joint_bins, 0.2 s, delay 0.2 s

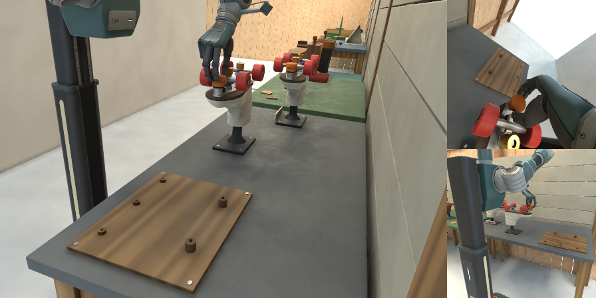R joints 120 11 -130 99 111 -92 169, 480 -74 1024, 0 0 -100, -13 -99 0, 39, tips 16 20 125, 24 75 126, 6 74 126, -10 43 56, -22 42 51. Torso joints 732. Base. Camera 814 -921 1199, -32 86 -40, 93 36 5

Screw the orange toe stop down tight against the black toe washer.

133 144 127 157 82 148 82 126 128 128 128 128 128 128 129 128 128 128 128 131 128 127 131 128 128 128 128
